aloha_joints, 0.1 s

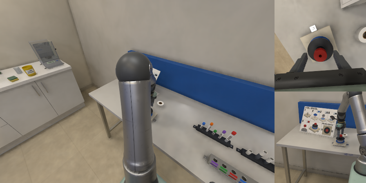R joints 36 22 -25 112 12 49 129, 287 -384 101, 0 0 -100, -29 -96 0, 71. Torso joints 492. Base. Camera -11 84 667, 51 -60 -61, -76 -65 0
[0.629, 0.376, -0.444, 1.959, 0.211, 0.854, 2.251, 0.64, 0.492, 0.000, 0.000, 0.000]

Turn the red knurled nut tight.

[0.605, 0.315, -0.463, 1.956, 0.180, 0.889, 2.272, 0.72, 0.492, 0.000, 0.000, 0.000]
